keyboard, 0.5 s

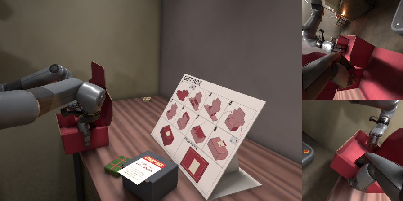R -239 398 745, 5 100 -8, -46 9 88, 9, tips 16 35 121, 25 60 123, 6 60 123, -14 59 120. L -315 385 968, 49 87 11, -22 0 98, 0, tips 15 -38 123, 24 -54 125, 6 -50 124, -12 -46 120. Base. Camera 429, 0 29 96, 100 -2 0

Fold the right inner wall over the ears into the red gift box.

R> d1 r2 s1 i7 j4 x9 thumb 2 0 0 middle 0 -1 -1
